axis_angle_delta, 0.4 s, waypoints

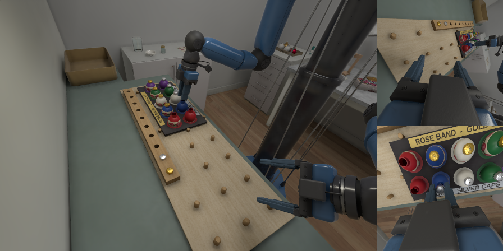R 392 -360 105, 17 -4 -99, -24 -97 0, 23. L 546 110 166, 12 -81 -58, -64 -51 57, 75. Base. Camera 836 130 511, -53 -53 -66, -74 67 7

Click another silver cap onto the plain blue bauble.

right position: 0.0 0.0 -1.6; rotation: 0.07 -0.81 0.58 0.1; gripper: 0.0
left position: 0.0 0.0 0.0
base: 0.0 0.0 0.0
